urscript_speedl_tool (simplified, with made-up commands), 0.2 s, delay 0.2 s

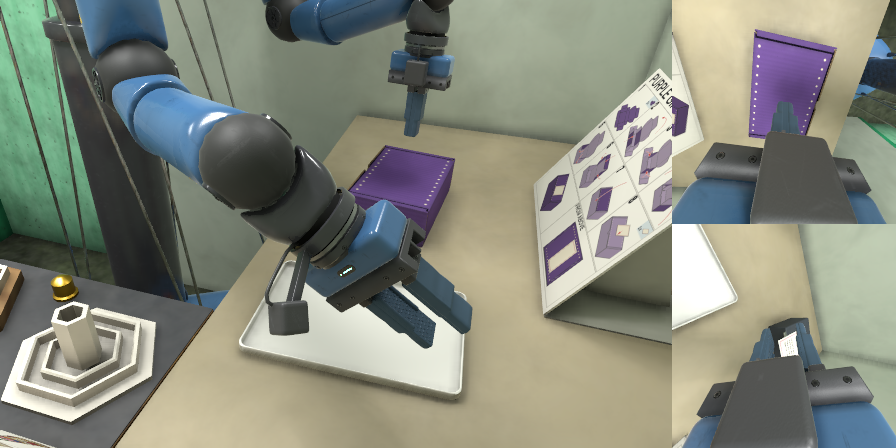R 106 315 335, 76 64 -11, 59 -75 -30, 34. L 142 314 807, -5 99 -11, -92 -1 38, 0. Base. Camera 483, 2 54 84, 100 -4 0

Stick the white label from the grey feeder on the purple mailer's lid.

right: speedl(in_tool([-0.151, -0.092, 0.098, -0.23, -0.09, -0.06]), a=5)
right: rq_move(163)
left: speedl(in_tool([0.003, -0.052, -0.006, 0.16, 0.15, -0.02]), a=5)
left: rq_move(255)
set_base([0.000, 0.000, 0.00])
